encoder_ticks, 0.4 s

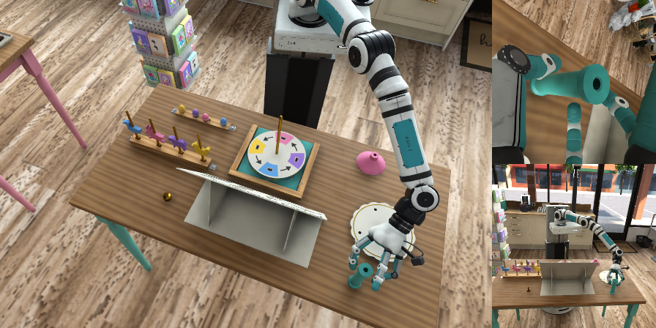R joints -27 83 40 -65 50 -166, 863 208 95, 64 -46 -62, -58 -82 0, 55, tips 0 -35 146, 113 -37 129, 21 29 147, -21 29 147, -113 -37 129. Torso joints 818. Base. Camera 1189 -73 1061, -55 -7 -83, -12 99 -1
1746,2991,2504,1303,2613,157,55,0,-35,146,113,-37,129,21,29,147,-21,29,147,-113,-37,129,818,0,0,2048

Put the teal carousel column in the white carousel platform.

1749,3000,2492,1301,2609,155,21,0,-17,146,113,-37,129,10,14,147,-10,14,147,-113,-36,129,818,0,0,2048
